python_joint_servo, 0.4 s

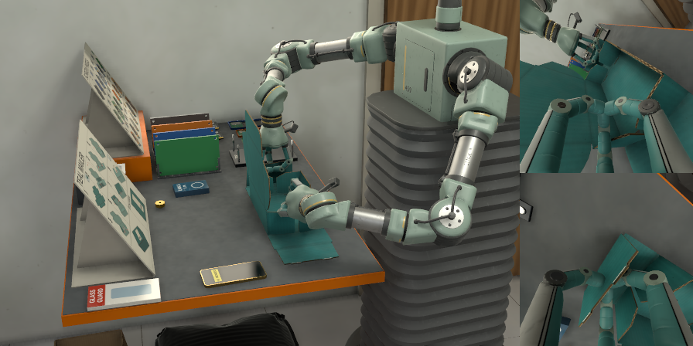R joints 75 44 -90 111 -136 101 131, 449 -204 45, 0 0 -100, 7 100 0, 3, tips 0 -11 131, 7 5 130, -7 4 130. L joints 32 35 -36 89 -92 79 145, 478 69 85, -2 -95 -32, -86 18 -48, 0, tips 0 3 132, 6 -5 133, -4 -6 133. Torso joints 419. Base. Camera 993 1624 887, -24 -88 -40, -96 28 -3
right.servo_j([1.309, 0.763, -1.578, 1.937, -2.367, 1.764, 2.279])
right.gripper.move(0.003)
right.move_thumb(0.000, -0.011, 0.131)
right.move_index(0.007, 0.005, 0.130)
right.move_middle(-0.007, 0.004, 0.130)
left.servo_j([0.566, 0.604, -0.633, 1.558, -1.599, 1.386, 2.526])
left.gripper.move(0.000)
left.move_thumb(0.000, 0.003, 0.132)
left.move_index(0.006, -0.005, 0.133)
left.move_middle(-0.004, -0.006, 0.133)
torso.move(0.419)
base.move(0.000, 0.000, 0.000)

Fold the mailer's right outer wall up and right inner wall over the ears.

right.servo_j([1.369, 0.730, -1.592, 1.944, -2.361, 1.837, 2.282])
right.gripper.move(0.000)
right.move_thumb(0.000, 0.000, 0.124)
right.move_index(-0.004, -0.002, 0.121)
right.move_middle(0.004, -0.003, 0.121)
left.servo_j([0.547, 0.596, -0.631, 1.542, -1.591, 1.381, 2.502])
left.gripper.move(0.010)
left.move_thumb(0.000, -0.009, 0.120)
left.move_index(-0.014, 0.008, 0.114)
left.move_middle(0.013, 0.007, 0.114)
